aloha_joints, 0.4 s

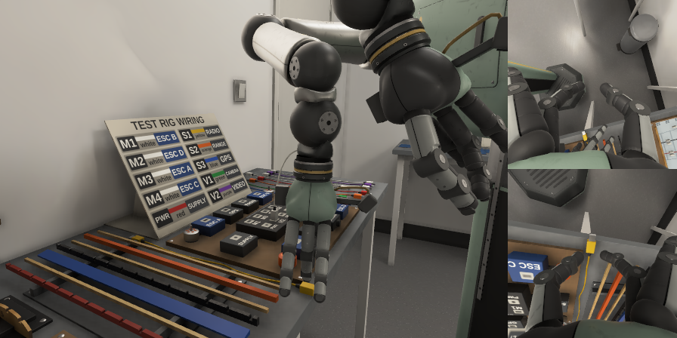R joints 93 2 -108 103 -70 -3 125, 406 65 48, 3 4 -100, 42 91 5, 24, tips 0 -22 145, 23 101 130, 0 20 146, -23 103 129. L joints 138 24 -134 134 -74 40 25, 318 265 229, -32 40 -86, 86 50 -8, 23, tips 0 21 145, 23 -101 131, 0 -19 146, -23 -101 131. Torso joints 722. Base. Camera 581 530 317, -18 -96 -21, -98 18 0
[2.417, 0.425, -2.335, 2.337, -1.283, 0.692, 0.441, 0.18, 0.000, 0.021, 0.145, 0.023, -0.101, 0.131, 0.000, -0.019, 0.146, -0.023, -0.101, 0.131, 1.622, 0.031, -1.877, 1.800, -1.224, -0.056, 2.186, 0.19, 0.000, -0.022, 0.145, 0.023, 0.101, 0.130, 0.000, 0.020, 0.146, -0.023, 0.103, 0.129, 0.722, 0.000, 0.000, 0.000]

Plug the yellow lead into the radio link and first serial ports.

[2.421, 0.424, -2.336, 2.337, -1.282, 0.695, 0.439, 0.18, 0.000, 0.021, 0.145, 0.023, -0.103, 0.128, 0.000, -0.020, 0.146, -0.023, -0.103, 0.128, 1.605, 0.062, -1.864, 1.835, -1.219, -0.110, 2.421, 0.19, 0.000, -0.022, 0.145, 0.023, 0.102, 0.130, 0.000, 0.020, 0.146, -0.023, 0.103, 0.129, 0.721, 0.000, 0.000, 0.000]
